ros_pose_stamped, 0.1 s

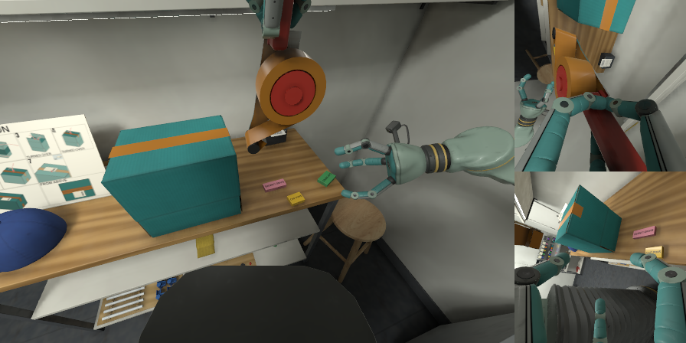R 433 -220 1052, 23 88 -42, -11 -41 -91, 99, tips 0 -58 147, 50 29 147, -49 29 147. L 424 -28 1341, 65 -9 -76, 42 87 26, 13, tips 0 12 141, 7 6 136, -14 -16 146. Base. Head 0 45. Camera 106 -5 1374, 71 0 -71, 0 -100 0
right_pose: {position: {x: 0.4332, y: -0.2198, z: 1.0523}, orientation: {x: -0.836, y: 0.110, z: -0.068, w: 0.534}}
right_gripper: {position: 0.0988}
right_thumb: {thumb_x: 0.0000, thumb_y: -0.0577, thumb_z: 0.1468}
right_index: {index_x: 0.0495, index_y: 0.0288, index_z: 0.1469}
right_middle: {middle_x: -0.0494, middle_y: 0.0286, middle_z: 0.1470}
left_pose: {position: {x: 0.4238, y: -0.0283, z: 1.3407}, orientation: {x: 0.252, y: 0.903, z: 0.048, w: 0.345}}
left_gripper: {position: 0.0126}
left_thumb: {thumb_x: 0.0000, thumb_y: 0.0118, thumb_z: 0.1412}
left_index: {index_x: 0.0074, index_y: 0.0063, index_z: 0.1364}
left_middle: {middle_x: -0.0142, middle_y: -0.0160, middle_z: 0.1458}
base: {forward: 0.0000, left: 0.0000, turn_left: 0.000}
head: {pan: 0.001, tilt: 0.782}

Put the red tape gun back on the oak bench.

right_pose: {position: {x: 0.4324, y: -0.2233, z: 1.0508}, orientation: {x: -0.835, y: 0.113, z: -0.069, w: 0.534}}
right_gripper: {position: 0.0989}
right_thumb: {thumb_x: 0.0000, thumb_y: -0.0580, thumb_z: 0.1467}
right_index: {index_x: 0.0495, index_y: 0.0289, index_z: 0.1469}
right_middle: {middle_x: -0.0495, middle_y: 0.0285, middle_z: 0.1470}
left_pose: {position: {x: 0.4239, y: -0.0346, z: 1.3422}, orientation: {x: 0.253, y: 0.902, z: 0.047, w: 0.346}}
left_gripper: {position: 0.0231}
left_thumb: {thumb_x: 0.0030, thumb_y: -0.0092, thumb_z: 0.1267}
left_index: {index_x: -0.0225, index_y: -0.0076, index_z: 0.1208}
left_middle: {middle_x: 0.0109, middle_y: 0.0259, middle_z: 0.1097}
head: {pan: 0.002, tilt: 0.781}
